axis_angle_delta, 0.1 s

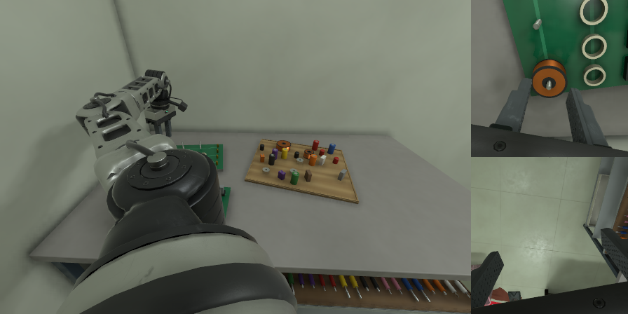R 353 -196 374, 0 0 -100, 0 100 0, 110. L 3 785 77, -8 7 -99, -61 -79 -1, 40. Base. Head 72 33. Camera 68 85 405, 26 79 -55, 95 -31 0

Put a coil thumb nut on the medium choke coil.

right position: 0.0 0.0 0.0
left position: 2.9 -2.3 0.8; rotation: -0.02 -0.05 1.00 11.0; gripper: 3.6
